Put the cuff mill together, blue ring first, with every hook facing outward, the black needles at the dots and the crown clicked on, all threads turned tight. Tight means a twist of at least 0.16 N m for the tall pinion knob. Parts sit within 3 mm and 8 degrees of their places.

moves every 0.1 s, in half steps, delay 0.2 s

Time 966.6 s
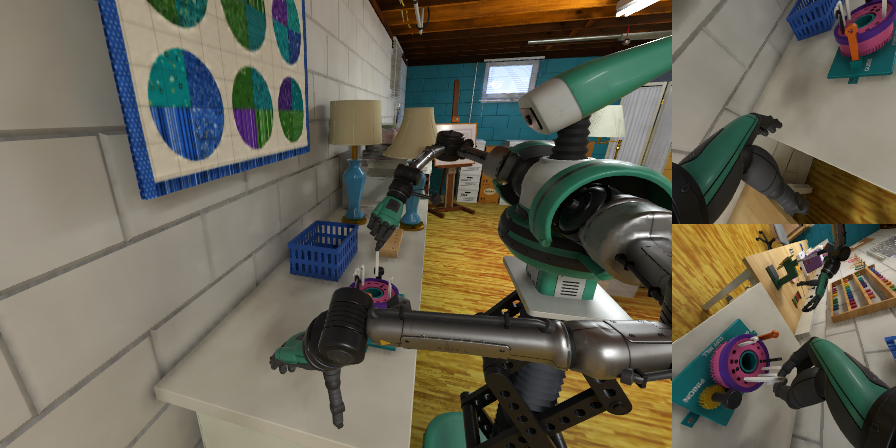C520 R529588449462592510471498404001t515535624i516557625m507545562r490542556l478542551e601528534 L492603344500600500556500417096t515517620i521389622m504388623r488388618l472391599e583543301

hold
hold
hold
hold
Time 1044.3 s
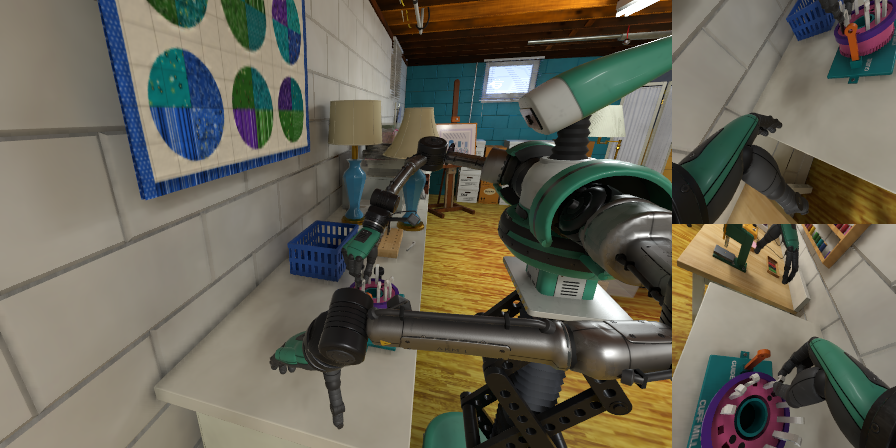C520 R516602428498600500430499429000t516536624i516558626m507545563r490543556l478542551e579531512 L492603344500600500556500417096t515517620i521389622m504388623r488388618l472391599e583543301

Rt500503499i500497499
Rt500499500i500501500
R500494500t500499500
R501474502t500498500i500502500
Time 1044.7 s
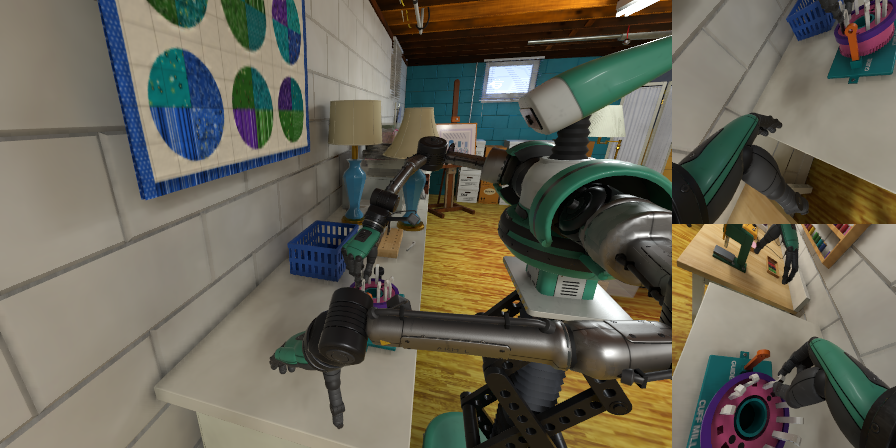C520 R516601428498600500430499429002t516535624i516559626m507545563r490543556l478542551e579531512 L492603344500600500556500417096t515517620i521389622m504388623r488388618l472391599e583543301

R502454506t500498500i499502500
R508450522501504502500t500497500i499503500
R513460544501510502500m500500502r500499502l500499501
R524478581503518501500m500501504r500500504l501497503e549474556
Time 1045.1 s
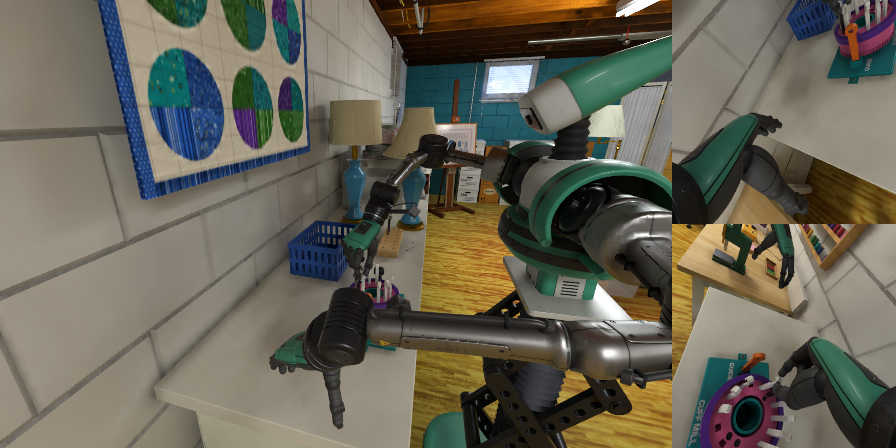C520 R517593431498600500428498430007t516532624i515562626m507545563r490543556l478542551e581528514 L492603344500600500556500417096t515517620i521389622m504388623r488388618l472391599e583543301

R531494612504524502500t499499500m500499504r500499504l500499504e567480573
R537504635504528502500m500498507r501497504l501499503e584492583
R542508646506530501500m500499506r500498504l500501504e596502582
R545506649506532501500m499501504r500498503l501499504e606506575
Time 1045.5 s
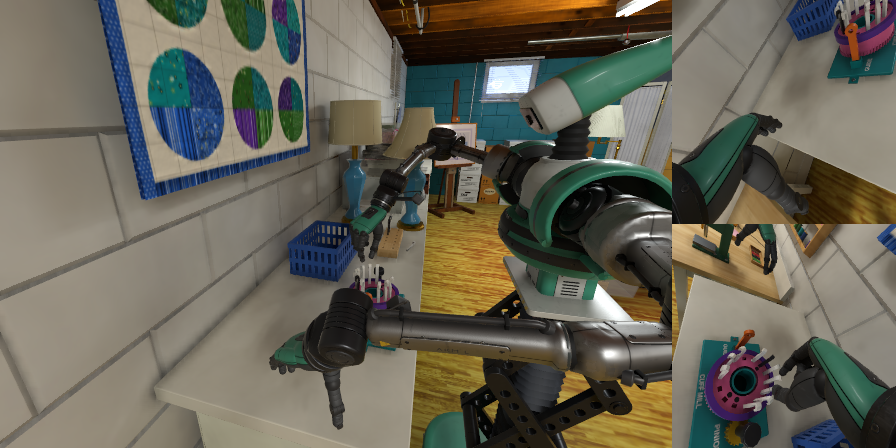C520 R522592451496600502419498442008t515531624i515563626m507544568r490541561l478540555e595524528 L492604344500600500556500417096t515517620i521389622m504388623r488388618l472391599e583543301

R545506649506532501500m499500502r500500502l501499504e611516566
R542508649508532502500m500500502r500500502e616524559
R542508649508532502500l500500501e613528544
R543508650507532500500r500501502
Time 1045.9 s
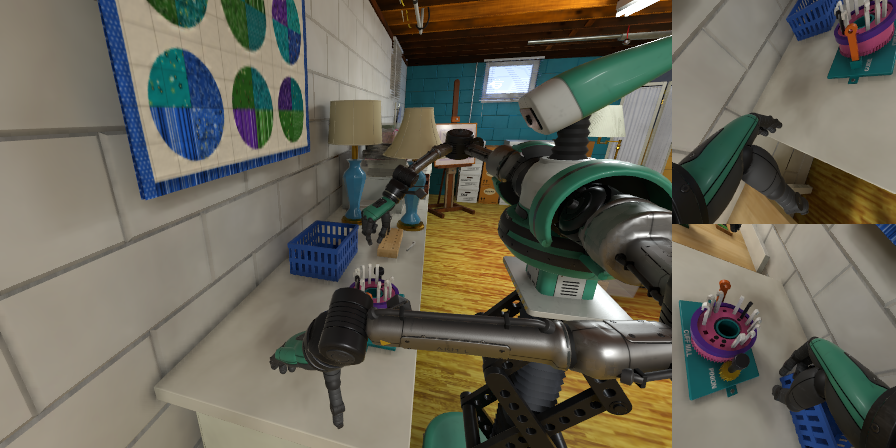C520 R531593482495600506408498462008t515531624i515563626m506544573r490540564l479539559e618528543 L492603344500600500556500417096t515517620i521389622m504388623r488388618l472391599e583543301

R543506650507532500500m500500501
R541506651507532500500
R541506651507532500500
R541508651508532497500
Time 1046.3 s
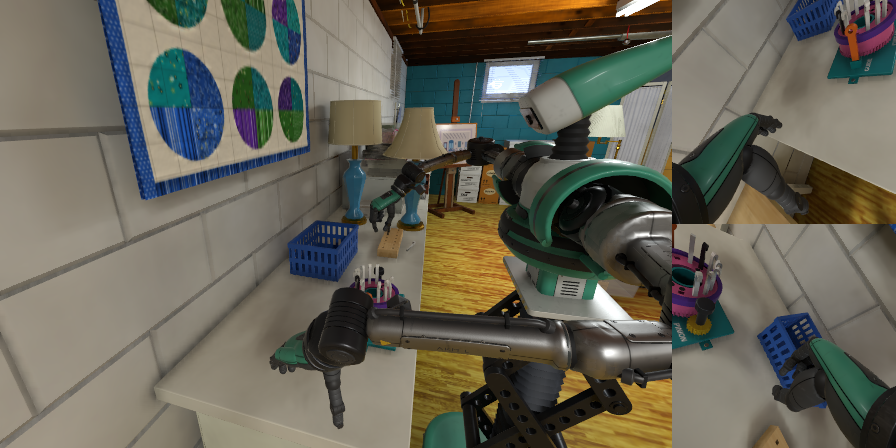C520 R542594517497599512401498487008t515531624i515563626m506544574r490540566l479539560e642536548 L492603344500600500556500417096t515517620i521389622m504388623r488388618l472391599e583543301

R541508651508532497500
R540506650506532498500
R542508649506532498500
R539508641509530499500
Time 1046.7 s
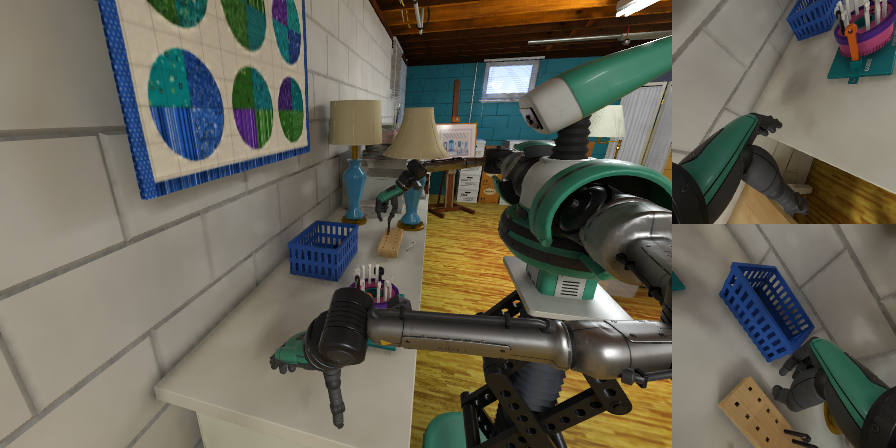C520 R550596544500599515400499507008t515531624i515563626m506544574r490541566l479539560e657544547 L492603344500600500556500417096t515517620i521389622m504388623r488388618l472391599e583543301

R534514627508526497500e517512493
R523524593506520498500e507510495
R514534556503512501500
R507530524503506501500
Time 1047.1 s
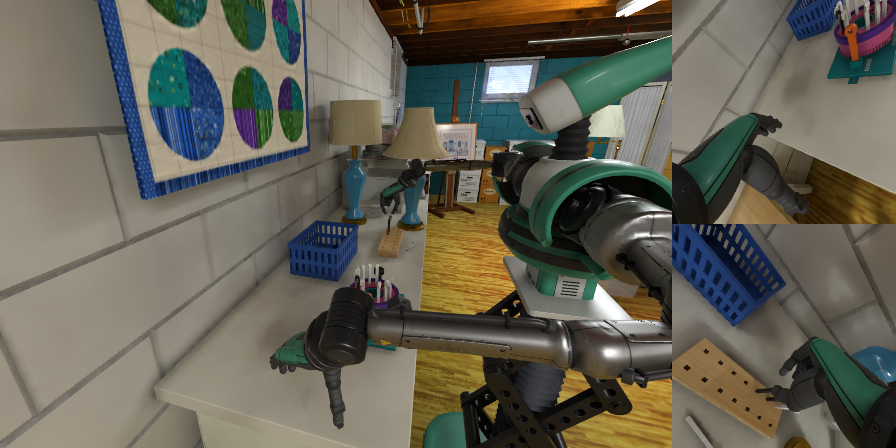C520 R557599570505598518403500526008t515531624i515563626m506544574r490541566l479539560e662547546 L492603344500600500556500417096t515517620i521389622m504388623r488388618l472391599e583543301

R503524508
R500510500
hold
hold
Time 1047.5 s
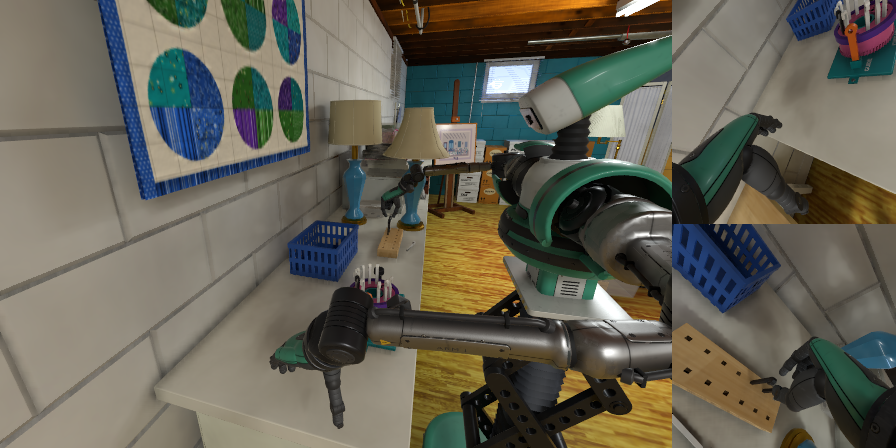C520 R558604574505598519404500529008t515531624i515563626m506544574r490541566l479539560e662547546 L492603344500600500556500417096t515517620i521389622m504388623r488388618l472391599e583543301

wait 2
R499514498
R499526498
R500528500
R500520500
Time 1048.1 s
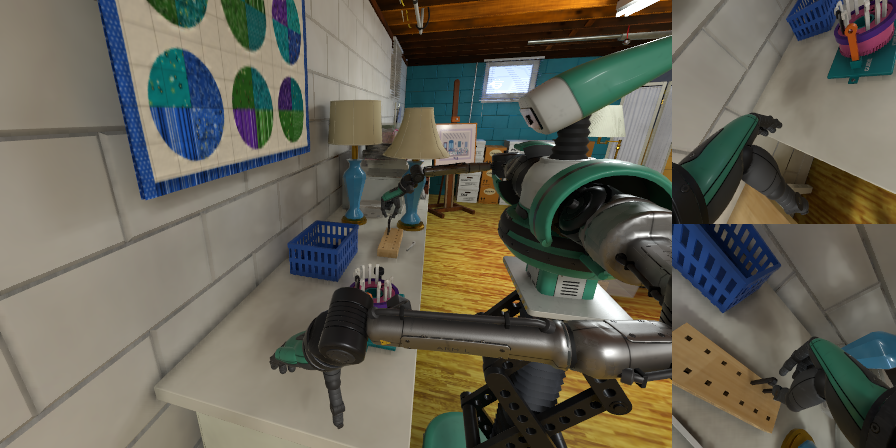C520 R558607573505598520404499529008t515531624i515563626m506544574r490541566l479539560e661546546 L492603344500600500556500417096t515517620i521389622m504388623r488388618l472391599e583543301

hold
R500502500
hold
hold
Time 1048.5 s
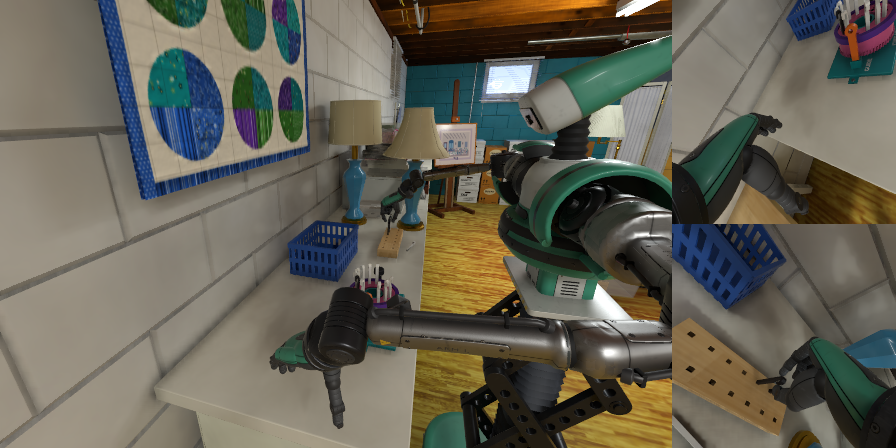C520 R558610573505598520404499529008t515531624i515563626m506544574r490541566l479539560e661546546 L492603344500600500556500417096t515517620i521389622m504388623r488388618l472391599e583543301

Rt500505500i501493499
hold
Ri501494500
Rt500501500i500499500
Rt501505498i501495498m500500499r500500499l500500499
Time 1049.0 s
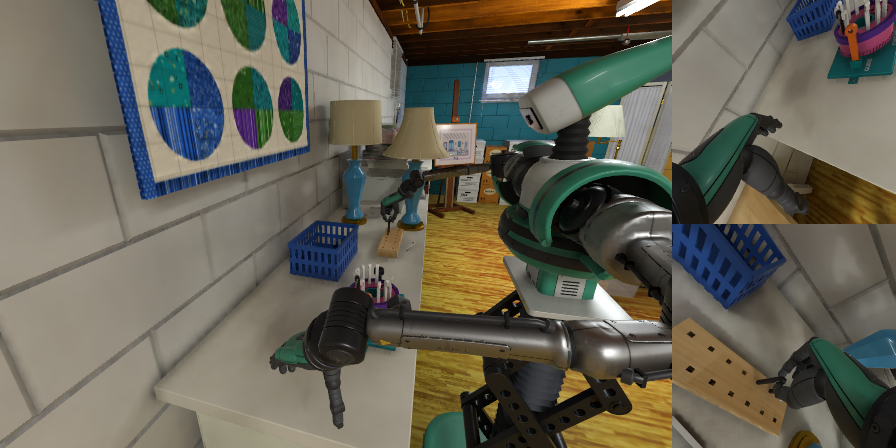C520 R558610573505598520404499529002t515534625i516558626m506544574r490541566l479539560e661546546 L492603344500600500556500417096t515517620i521389622m504388623r488388618l472391599e583543301

Rt501510497i501491496m500500497r500500497l501500497
Rt501512496i502489496
Rm500500497r500500497l501501497
Rm500500497r500500497l501500497
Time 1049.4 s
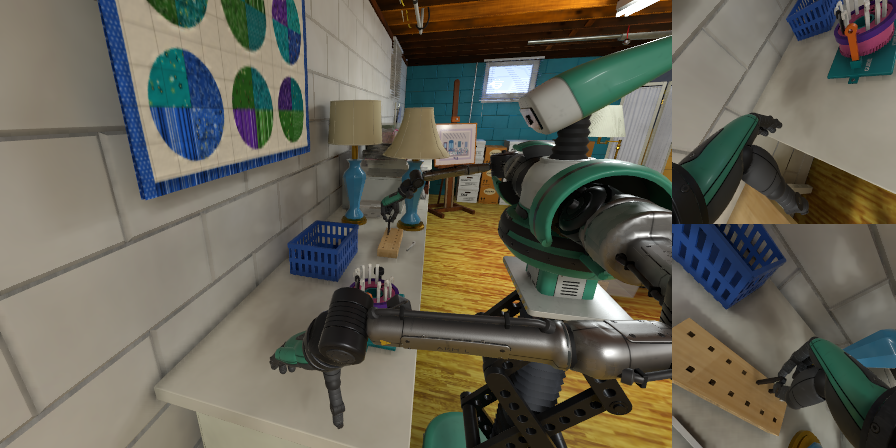C520 R558610574505598520404499529001t515535624i516557625m506544572r490540564l479539557e661546546 L492603344500600500556500417096t515517620i521389622m504388623r488388618l472391599e583543301

Rm500500497r500500497l500500498
Rm500500497r500500497l500500498
hold
R500490500m500500497r500501497l500501498
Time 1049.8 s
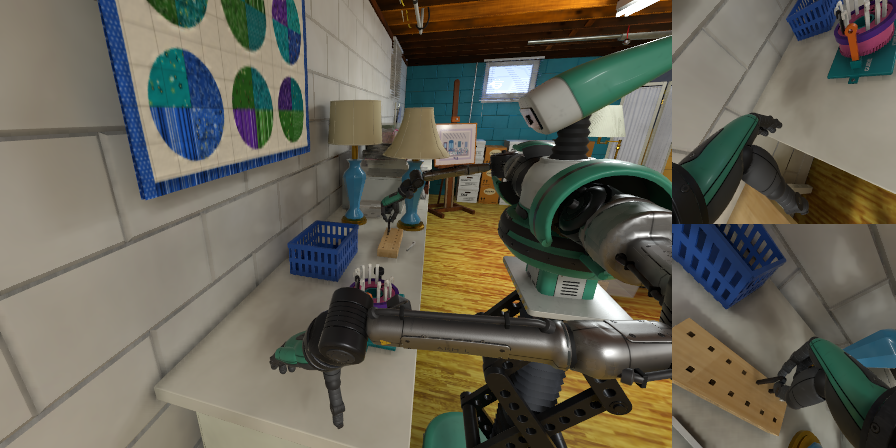C520 R558610573505598520404499529001t515535624i516557625m507544568r490540560l479540554e661546546 L492603344500600500556500417096t515517620i521389622m504388623r488388618l472391599e583543301

R500472500
R499456498m500500497l500501498
R499446496m500500497r499501498
R495444479500494500500
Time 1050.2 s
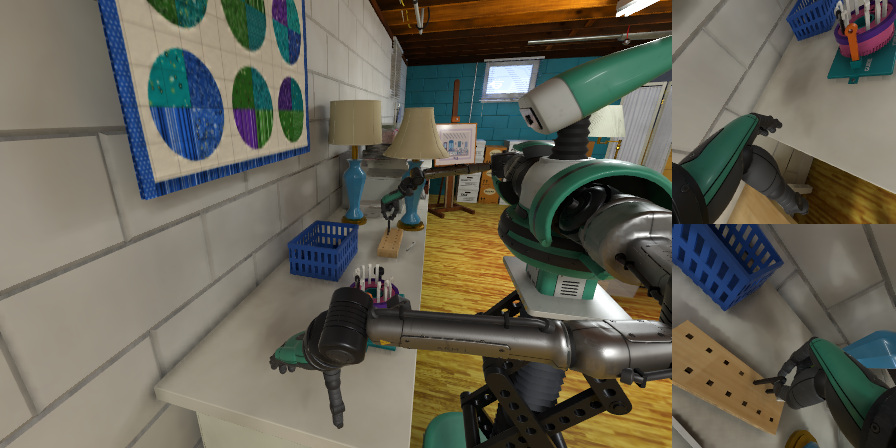C520 R558603573505598520404499529001t515535624i516557625m507544565r490541557l479541552e662546546 L492603344500600500556500417096t515517620i521389622m504388623r488388618l472391599e583543301

R491452452500488500500
R487458421500480500500
R481456392500472500500
R476452371499468498500
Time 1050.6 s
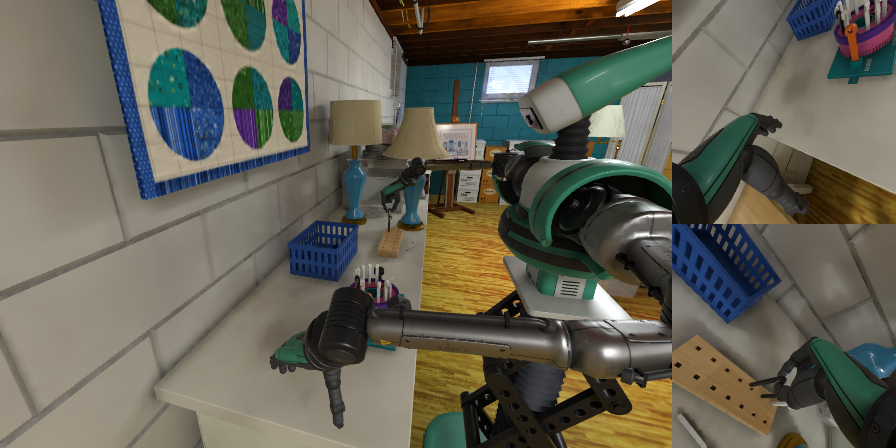C520 R556593561503598520402499518001t515535624i516557625m507544563r490542556l478541551e663546545 L492603344500600500556500417096t515517620i521389622m504388623r488388618l472391599e583543301

R476448363499466498500
R474448360498466501500
R474448360498464501500
R475454359498464501500
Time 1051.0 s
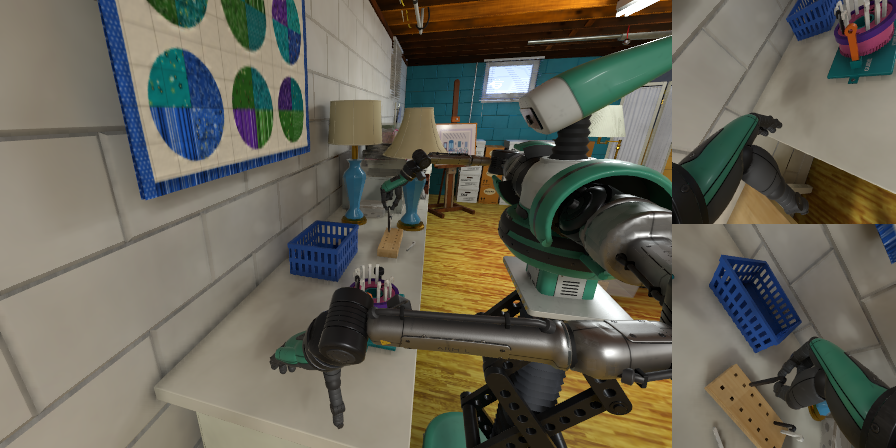C520 R550582533497598521400499494001t515535624i516557625m507544563r490542556l478541551e658543547 L492603344500600500556500417096t515517620i521389622m504388623r488388618l472391599e583543301

R474460357498464501500e432456503
R473470356498464501500e422446500
R475478355500464500500e414446496
R474490353497464499500t502511497i501489496m500501499r500501499l500501500e403452487
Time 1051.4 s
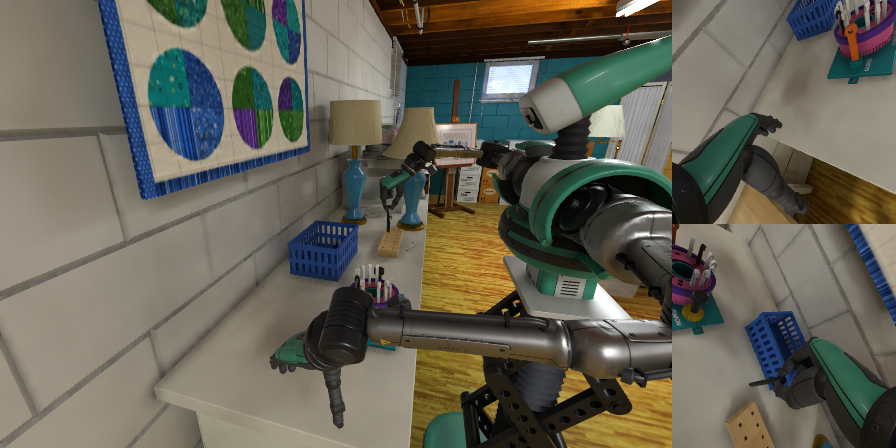C520 R545575506492598520404498471001t515535624i516557625m507544563r490542556l478541551e644534548 L492603344500600500556500417096t515517620i521389622m504388623r488388618l472391599e583543301

R473494351497462499500e396452477
R474498353498462501500e393452465
R474500353498462501500e391458454
R475500362497466502500e399468448
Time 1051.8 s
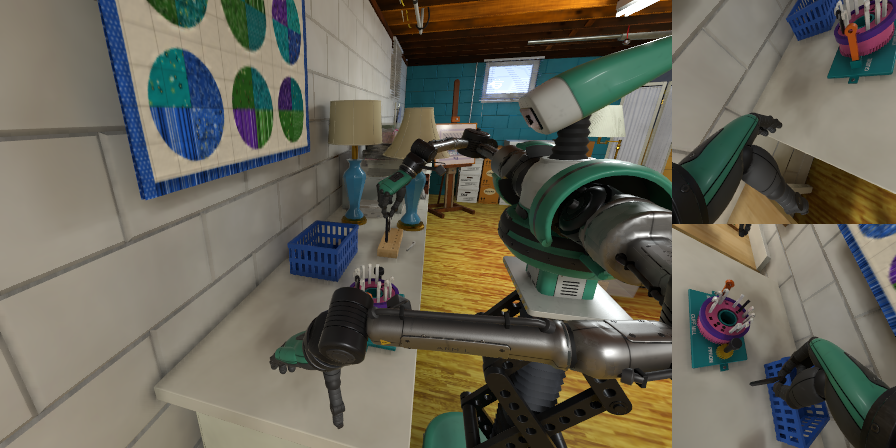C520 R539574472487598517418499443001t515535624i516557625m507545562r490543556l478542551e622523543 L492603344500600500556500417096t515517620i521389622m504388623r488388618l472391599e583543301

R477504379497470502500e410482448
R482518408497476502500e432496457
R488540440497484502500e451510471
R492560471498492501500e468520486
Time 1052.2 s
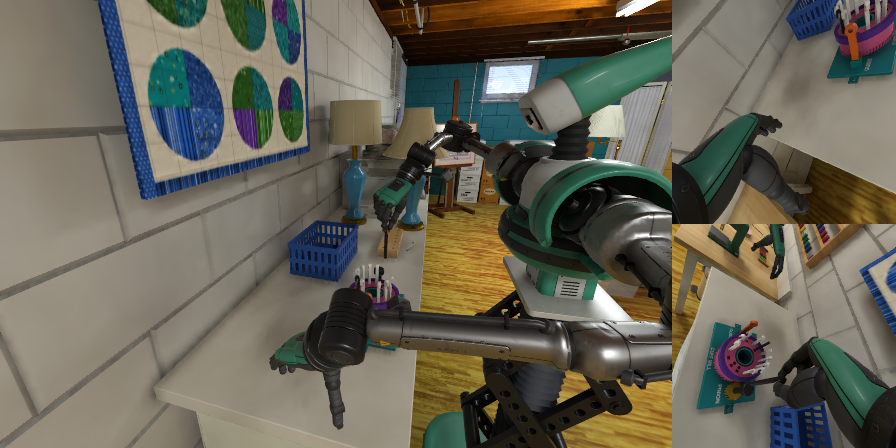C520 R534575450484598514429498429001t515535624i516557625m507545562r490543556l478542551e603518532 L492603344500600500556500417096t515517620i521389622m504388623r488388618l472391599e583543301

R496560491e480520492
R500550500e490520500
R501530502
R500514500
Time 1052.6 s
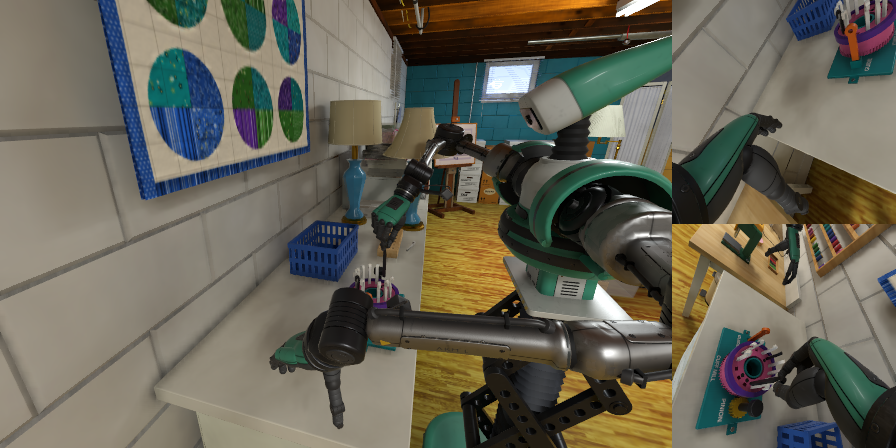C520 R533587446483598513432498427001t515535624i516557625m507545562r490543556l478542551e598522530 L492604344500600500556500417096t515517620i521389622m504388623r488388618l472391599e583543301

R500504500
hold
hold
hold
hold
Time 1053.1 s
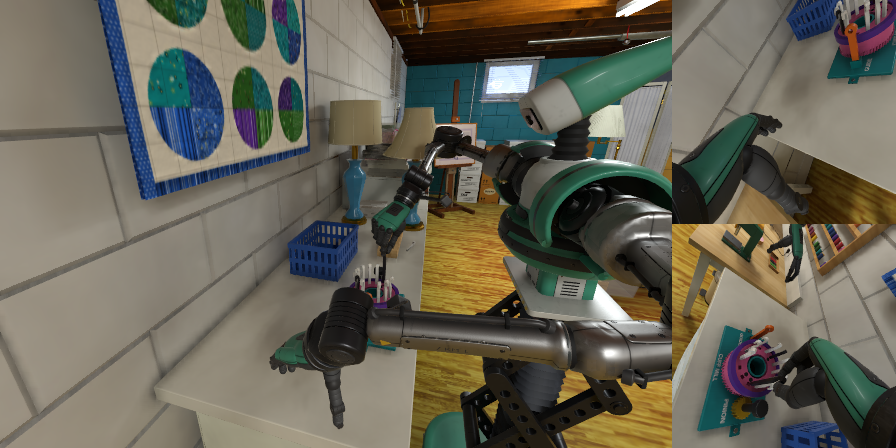C520 R533589446483598512432498427001t515535624i516557625m507545562r490543556l478542551e597523530 L492603344500600500556500417096t515517620i521389622m504388623r488388618l472391599e583543301

R502506499500502500500
R502510499498504501500
R502514499
R502512499
R502510499
R500508500
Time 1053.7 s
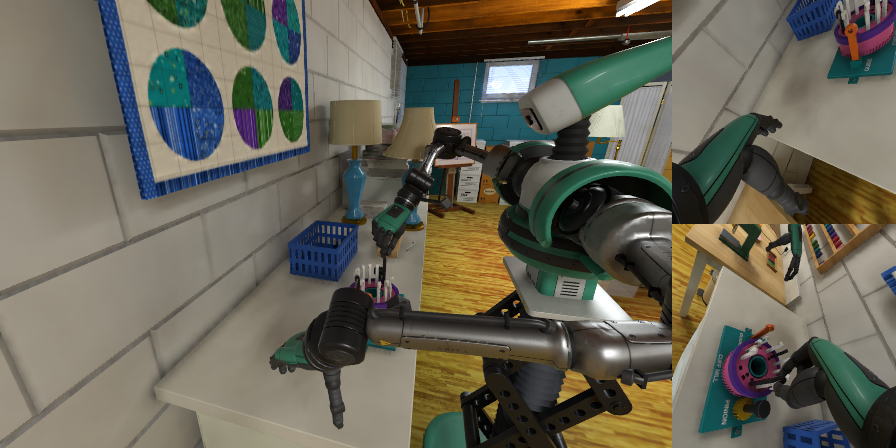C520 R534591446483598512431497428001t515535624i516557625m507545562r490543556l478542551e597525530 L492603344500600500556500417096t515517620i521389622m504388623r488388618l472391599e583543301

hold
hold
hold
R500516500
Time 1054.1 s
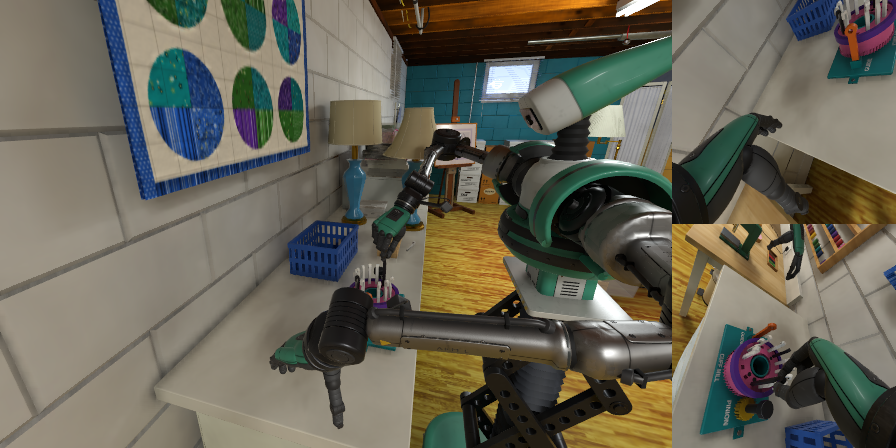C520 R534592446483598512431497428001t515535624i516557625m507545562r490543556l478542551e597525530 L492603344500600500556500417096t515517620i521389622m504388623r488388618l472391599e583543301

R500532500
R500538500
R500534500
R500526500
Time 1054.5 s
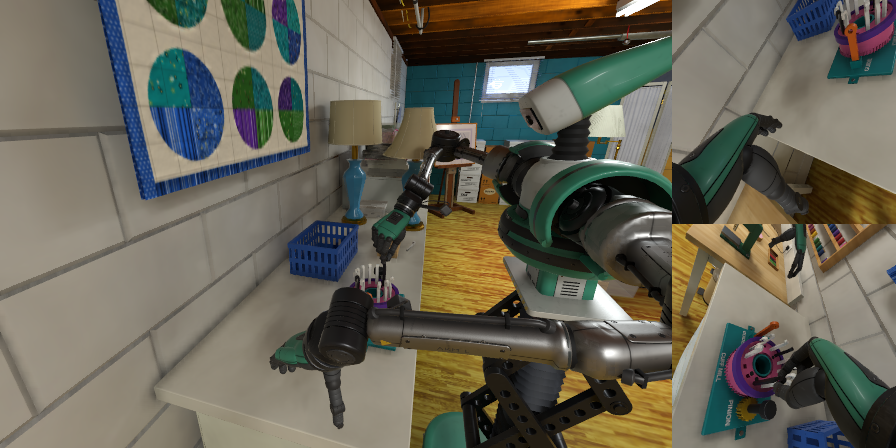C520 R533597446483598512431497428001t515535624i516557625m507545562r490543556l478542551e595528530 L492603344500600500556500417096t515517620i521389622m504388623r488388618l472391599e583543301

R500516500
hold
hold
hold
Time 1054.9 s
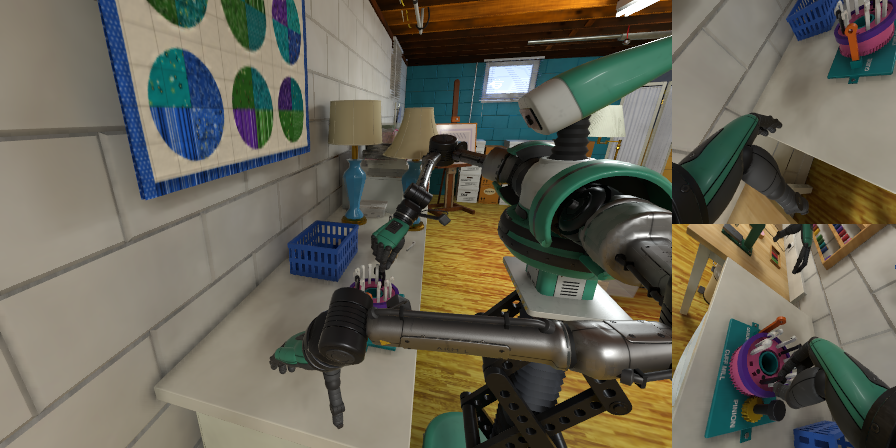C520 R533602446483598512431497428001t515535624i516557625m507545562r490543556l478542551e595531530 L492603344500600500556500417096t515517620i521389622m504388623r488388618l472391599e583543301

hold
Rt501508497i501492497
R501498502t500503499i500497499
Rt500499500i500501500
R502494499t500499500i500501500
R500474500t500498500i500502500e504480499
R501452504500502500500t500498500i499502500e512470504
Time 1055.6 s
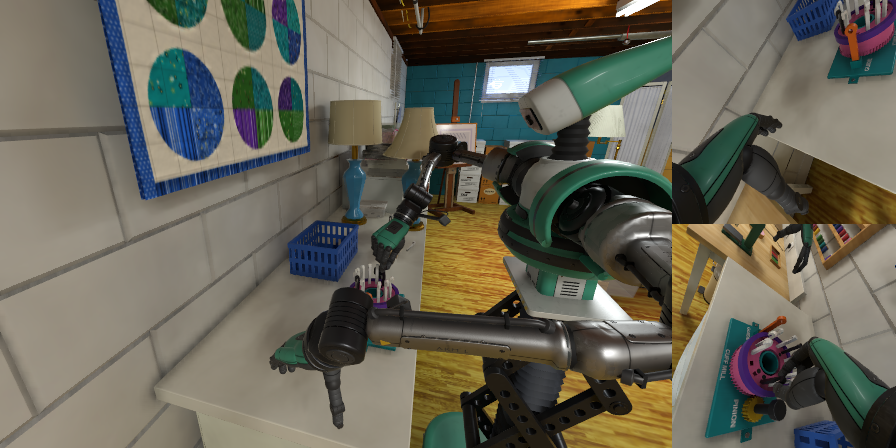C520 R533601446483598512431497428003t515534624i516559625m507545562r490543556l478542551e595531530 L492603344500600500556500417096t515517620i521389622m504388623r488388618l472391599e583543301

R504448524501506502500t500498500i499502500e527472515
R511462548503510501500i499502500m500500502r500498502l500499501e543482526
R516480586503520501500t500499500i500502500m500498507r500498506l500500503e567496544
R522496616503528501500m500499505r500500505l500499504e590510557
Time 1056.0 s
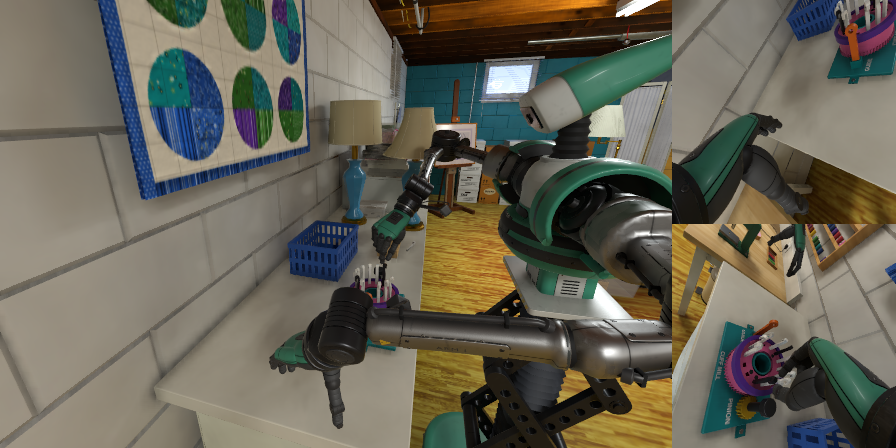C520 R534593449482598513429497430007t515532624i515561625m507545562r490543556l478542551e600525533 L492604344500600500556500417096t515517620i521389622m504388623r488388618l472391599e583543301

R526504640503532501500i500501500m499499507r500500503l501498506e607526557
R529506650503534501500m499500505r500500502e620534551
R531508654504536499500m500500505r500500502e625538540
R530508652504536499500r500500502l500500502e619542525
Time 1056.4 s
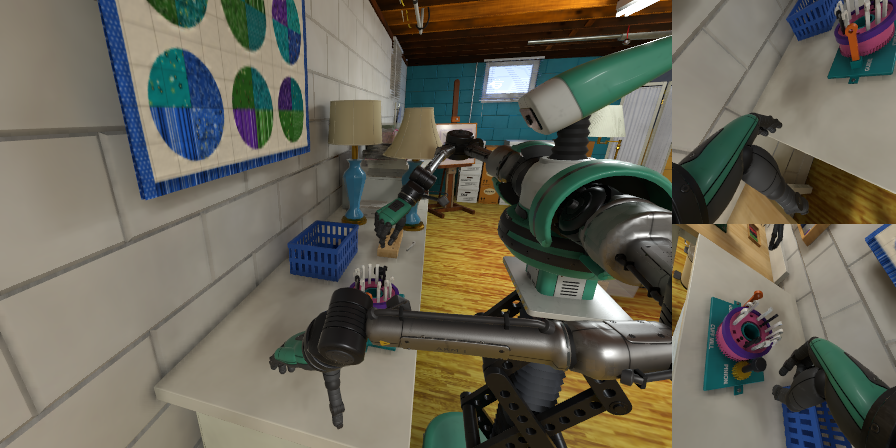C520 R539592474485597518416497446007t515531624i515563625m506543570r490541561l478540557e623530545 L492603344500600500556500417096t515517620i521389622m504388623r488388618l472391599e583543301

R526508654504536499500m500500502r500500502e614544514
R526508654504536499500r500500502
R528508656506536498500r500500502
R528508656506536498500l501500500
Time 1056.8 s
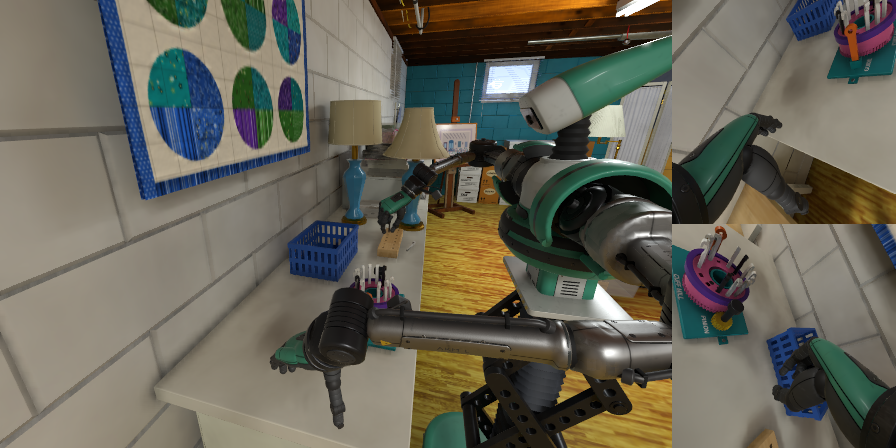C520 R546594510491597523404497472007t515531624i515563625m506543574r490541564l478539559e647539548 L492603344500600500556500417096t515517620i521389622m504388623r488388618l472391599e583543301

R528506656504536499500r500499501
R528506656504536499500
R528506656504536499500e531518488
R526508654503536498500e517516493
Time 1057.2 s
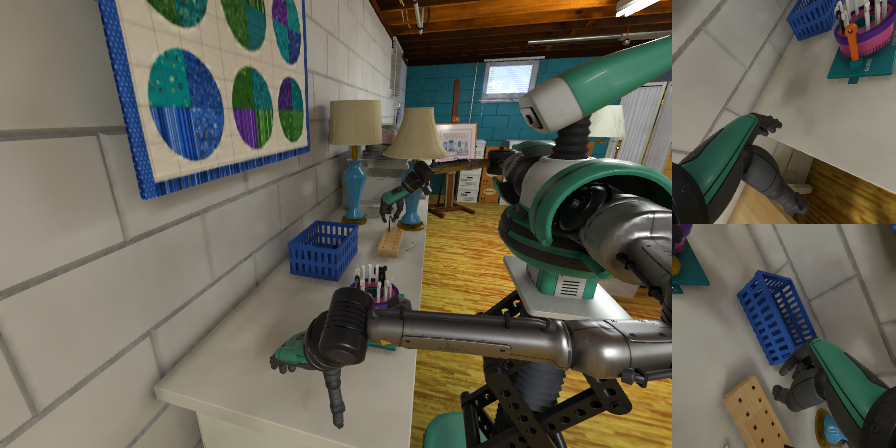C520 R553595543498596527400498498007t515531624i515563625m506543574r490540566l479539559e661545546 L492603344500600500556500417096t515517620i521389622m504388623r488388618l472391599e583543301

R526508647503534498500
R523512632506530498500
R517524598504522499500
R508534560503514501500
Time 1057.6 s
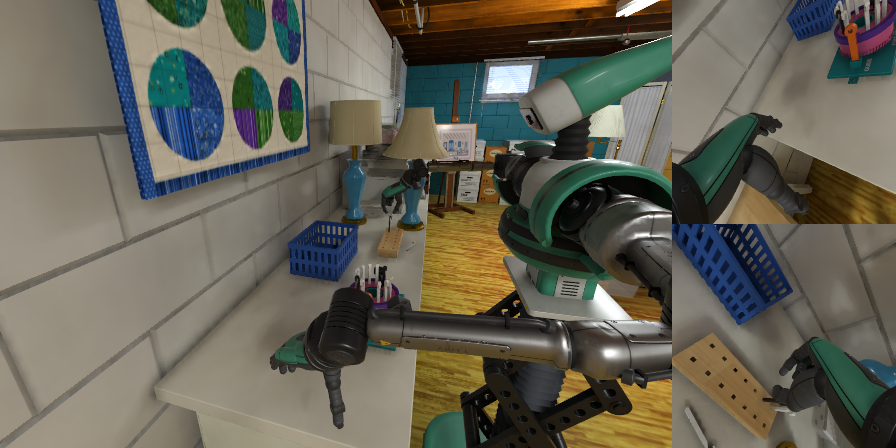C520 R559598574506596528402500522007t515531624i515563625m506543574r490540566l479539559e664547545 L492603344500600500556500417096t515517620i521389622m504388623r488388618l472391599e583543301

R502532528
R501522509502502499500
R499510503
hold
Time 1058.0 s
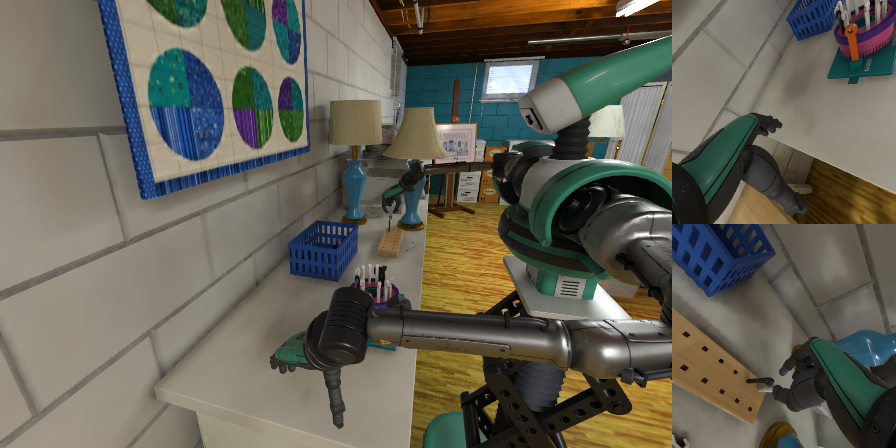C520 R561604582508596528404500528007t515531624i515563625m506543574r490540566l479539559e662546546 L492603344500600500556500417096t515517620i521389622m504388623r488388618l472391599e583543301

R499500498
hold
hold
hold
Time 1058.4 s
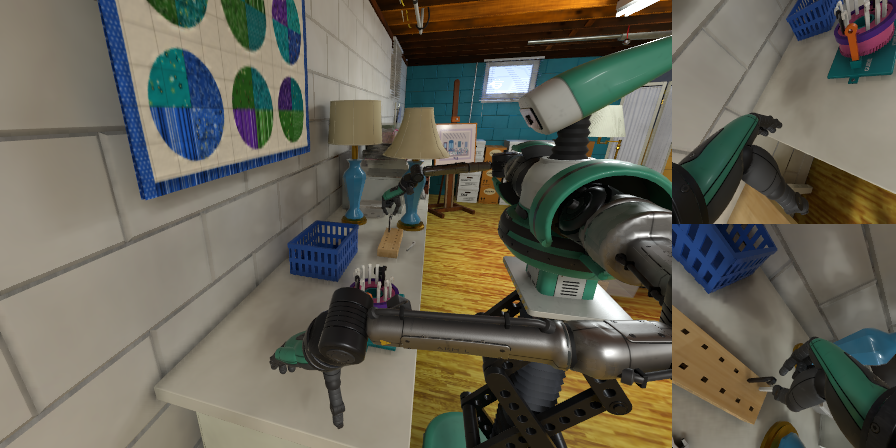C520 R561604582508596528404500528007t515531624i515563625m506543574r490540566l479539559e662546546 L492603344500600500556500417096t515517620i521389622m504388623r488388618l472391599e583543301

R501512497
R501526497
R501528497
R500520500
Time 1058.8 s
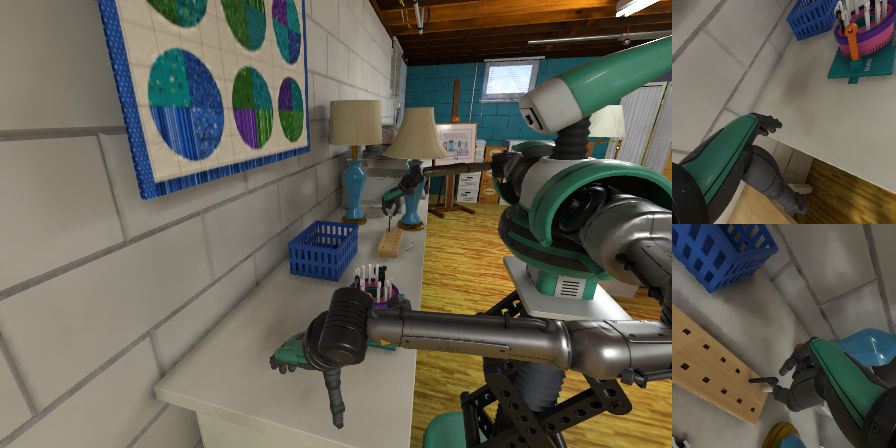C520 R561608582508596528404500528007t515531624i515563625m506543574r490540566l479539559e661546546 L492603344500600500556500417096t515517620i521389622m504388623r488388618l472391599e583543301

hold
hold
hold
Rt500504500i500495500
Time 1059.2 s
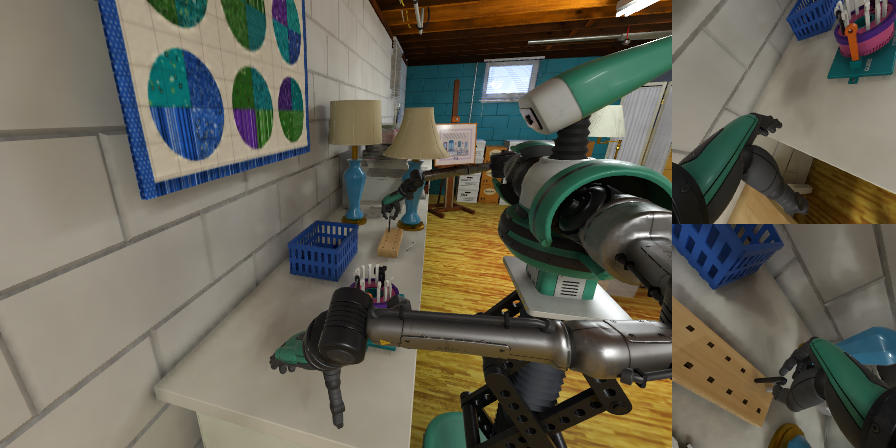C520 R561610582508596528404500528007t515531624i515563625m506543574r490540566l479539559e661546546 L492603344500600500556500417096t515517620i521389622m504388623r488388618l472391599e583543301

hold
R500500500t500504500i500495500
Rt500504500i501495500
Rt500502499i500496499
Rt501507498i501493497m500500498r500500498l500500499
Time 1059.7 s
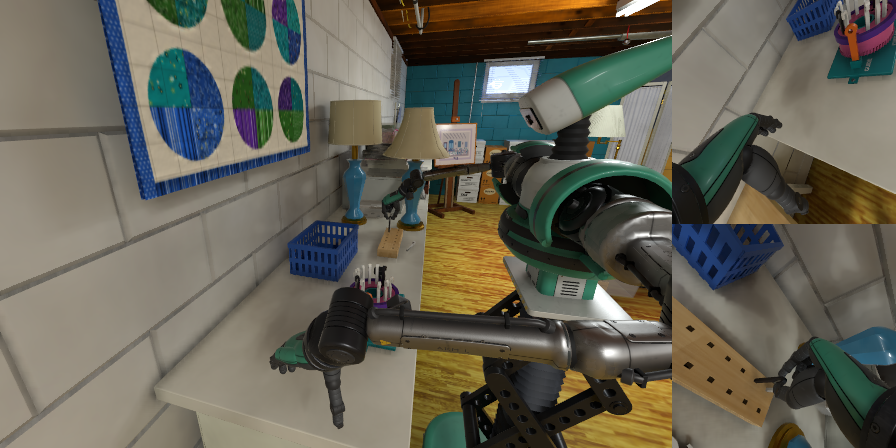C520 R561609582508596528404500528002t515534625i516559626m506543574r490540566l479539559e661546546 L492603344500600500556500417096t515517620i521389622m504388623r488388618l472391599e583543301

Rt501511496i502489495m500500497r500500497l500500497
Rt502512496m500500497r500500497
Rm500500497r500500497l501500497
Ri502489497m500500497r500500497
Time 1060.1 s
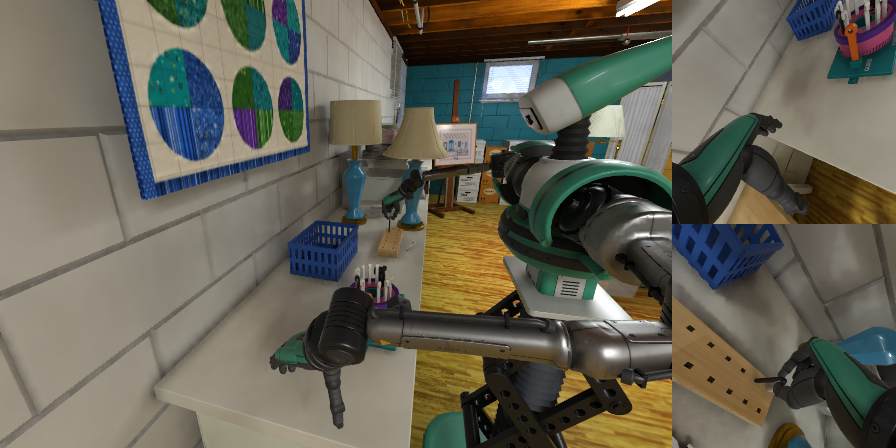C520 R561610582508596528404500528000t515535624i516557625m506544572r490540563l479539557e661546546 L492603344500600500556500417096t515517620i521389622m504388623r488388618l472391599e583543301

Rt501511497m500500497r500500497l501501498
Rm500500497r500500497l500500498
R500490500
R500472500m500500497r500501497l500500498
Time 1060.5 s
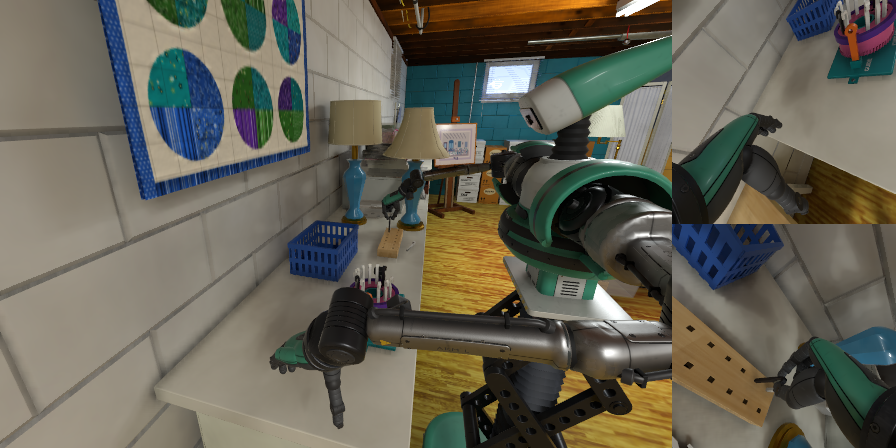C520 R561610582508596528404500528000t515535624i516557626m506544568r490540560l479540554e661546546 L492603344500600500556500417096t515517620i521389622m504388623r488388618l472391599e583543301

R501454497
R500442493m500500497l500501498
R495442472500496500500
R490452439500492500500m500501498r500501499l500501499
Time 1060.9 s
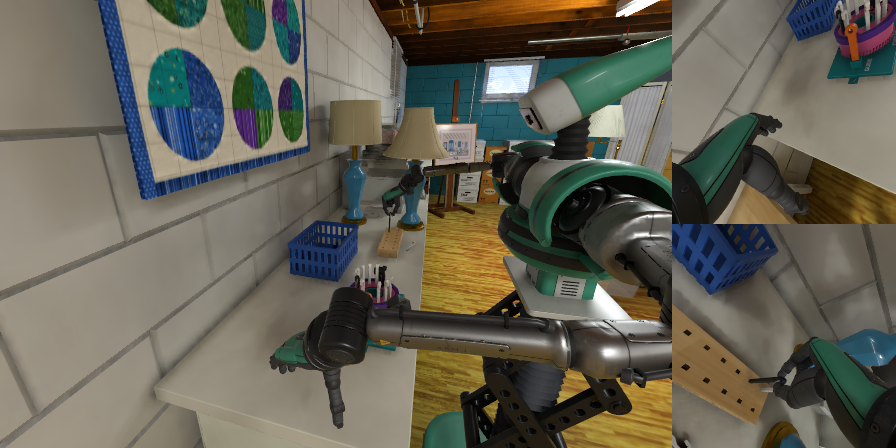C520 R561601581508596528404500528000t515535624i516557626m506544565r490541557l479540552e662546545 L492603344500600500556500417096t515517620i521389622m504388623r488388618l472391599e583543301

R484458407500488500500
R480456376500484500500
R477452358500480500500r499502499l500501500
R477450351500480500500
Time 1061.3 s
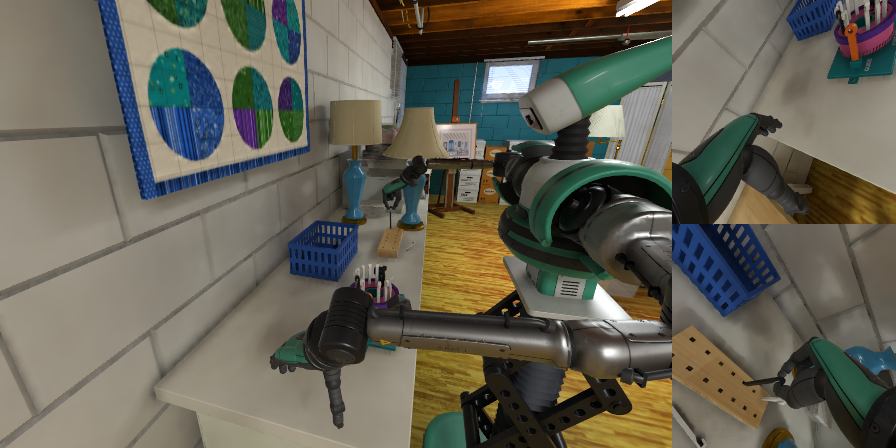C520 R557590559505595530402499518001t515535624i516557626m506545563r490542556l478541551e663546545 L492603344500600500556500417096t515517620i521389622m504388623r488388618l472391599e583543301

R477448351500480500500
R475450352500480500500
R475456352498480501500e429456510 Le499500498
R476462349497478499500
